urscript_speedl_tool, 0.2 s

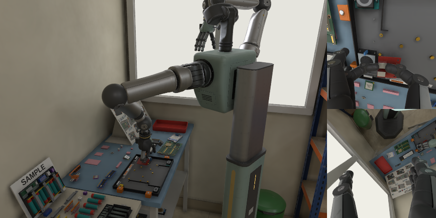R 256 186 1604, 0 100 0, -70 0 -71, 126, tips 0 -75 145, 23 74 147, 0 74 147, -23 74 147. L -93 747 1286, 2 98 18, -26 18 -95, 12, tips 0 17 129, 23 -77 145, 0 -12 131, -23 -78 145. Base. Camera 790, 0 34 94, 100 0 0

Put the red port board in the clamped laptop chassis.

speedl(in_tool([0.000, 0.000, 0.000, 0.00, 0.00, 0.00]), a=5) # right
rq_move(0) # right
set_thumb([0.000, 0.000, 0.000]) # right
set_index([0.000, 0.000, 0.000]) # right
set_middle([0.000, 0.000, 0.000]) # right
set_ring([0.000, 0.000, 0.000]) # right
speedl(in_tool([0.192, 0.002, 0.003, 0.00, 0.00, 0.00]), a=5) # left
rq_move(255) # left
set_thumb([0.000, 0.000, 0.000]) # left
set_index([0.000, 0.000, 0.000]) # left
set_middle([0.000, 0.000, 0.000]) # left
set_ring([0.000, 0.000, 0.000]) # left
set_base([0.000, 0.000, 0.00])
